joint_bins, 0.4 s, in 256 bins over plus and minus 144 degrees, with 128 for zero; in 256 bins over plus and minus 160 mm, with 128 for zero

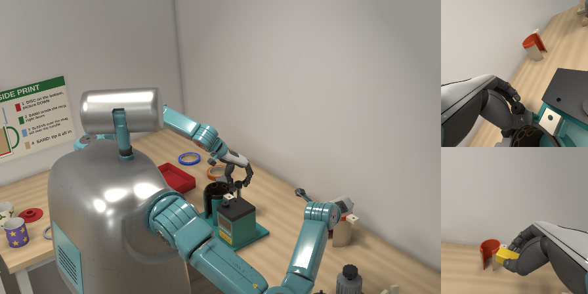R joints 26 61 -9 115 61 -52 55, 537 -301 242, 29 58 -76, 95 -25 17, 19, tips 15 29 124, 21 63 125, 4 63 125. L joints 102 39 -106 111 57 -56 62, 517 111 161, 0 1 -100, -92 39 0, 30, tips 14 -24 124, 24 -69 125, 6 -69 125. Torso joints 323. Base. Camera -464 -1164 1172, 51 72 -47, 80 -60 -5

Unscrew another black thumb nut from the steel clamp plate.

128 128 128 128 128 128 128 10 128 128 128 128 128 128 128 128 128 128 129 128 118 159 138 75 80 128 128 128 128 128 128 128 128 128 128 128 128 128
